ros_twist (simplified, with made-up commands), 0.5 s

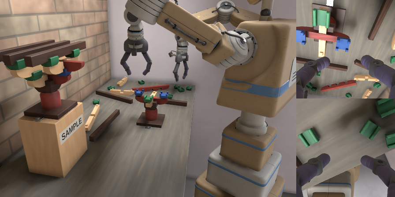R 452 -88 107, -1 0 -100, -2 -100 0, 45, tips 0 -31 146, 0 30 146. L 384 329 236, 17 -19 -97, 74 67 0, 46, tips 0 31 146, 0 -31 147. Base. Camera -272 974 487, 63 -68 -37, -73 -68 1

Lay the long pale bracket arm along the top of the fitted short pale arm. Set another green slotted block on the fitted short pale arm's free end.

right_twist: {linear: {x: 0.018, y: -0.019, z: -0.006}, angular: {x: 0.00, y: 0.00, z: 0.04}}
right_gripper: {position: 0.045}
right_thumb: {thumb_x: 0.000, thumb_y: 0.000, thumb_z: 0.000}
right_index: {index_x: 0.000, index_y: 0.000, index_z: 0.000}
left_twist: {linear: {x: 0.026, y: 0.023, z: -0.024}, angular: {x: 0.00, y: 0.00, z: 0.00}}
left_gripper: {position: 0.036}
left_thumb: {thumb_x: 0.000, thumb_y: -0.008, thumb_z: -0.001}
left_index: {index_x: 0.000, index_y: 0.010, index_z: -0.002}
cmd_vel: {linear: {x: 0.000, y: 0.000}, angular: {z: 0.000}}
